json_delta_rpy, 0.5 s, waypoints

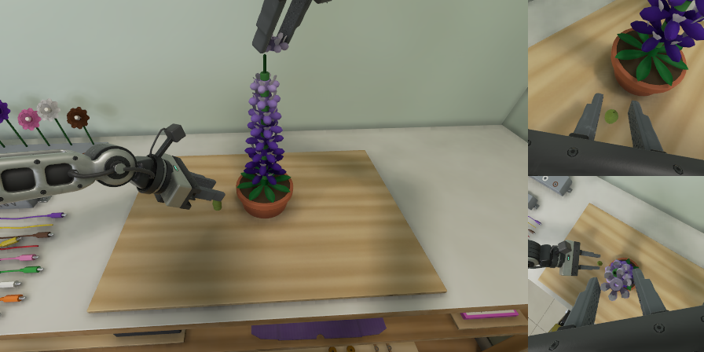R 513 -108 363, 38 28 -88, 60 -80 0, 43. L 525 15 69, 28 -69 -67, -93 -38 0, 34. Base. Head -11 42. Camera 121 -17 460, 73 -14 -67, -19 -98 0

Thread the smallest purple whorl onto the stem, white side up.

{"right": {"position": {"x": 11.6, "y": 11.0, "z": -17.9}, "rotation": {"roll": -0.1, "pitch": 0.1, "yaw": 0.0}, "grip": 0.38}, "left": {"position": {"x": -0.2, "y": -0.1, "z": -31.6}, "rotation": {"roll": 0.0, "pitch": 0.1, "yaw": 0.0}}}
